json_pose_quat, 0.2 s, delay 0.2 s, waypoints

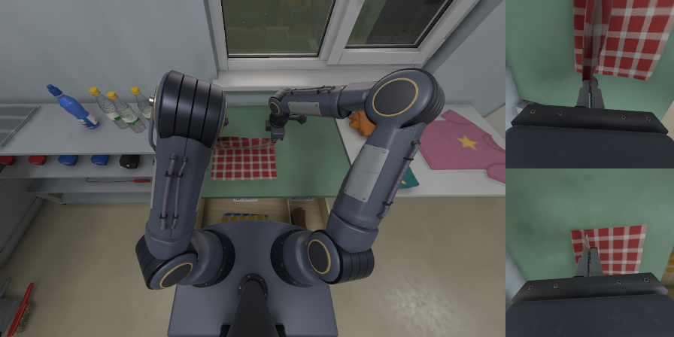R 529 -95 896, 16 0 -99, -99 0 -16, 2. L 525 188 888, 26 -1 -97, -97 0 -26, 2. Base. Head 0 60. Camera 40 0 1481, 50 0 -87, 0 -100 0
{"right": {"position": [0.529, -0.095, 0.896], "rotation": [0.055, -0.705, 0.705, -0.055], "gripper": 0.002}, "left": {"position": [0.525, 0.188, 0.888], "rotation": [0.089, -0.700, 0.703, -0.095], "gripper": 0.002}, "base": [0.000, 0.000, 0.000], "head": [0.000, 1.050]}

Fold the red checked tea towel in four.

{"right": {"position": [0.500, -0.098, 0.866], "rotation": [0.052, -0.705, 0.705, -0.055]}, "left": {"position": [0.495, 0.188, 0.860], "rotation": [0.089, -0.701, 0.702, -0.091]}, "base": [-0.001, 0.000, 0.000], "head": [0.000, 1.046]}
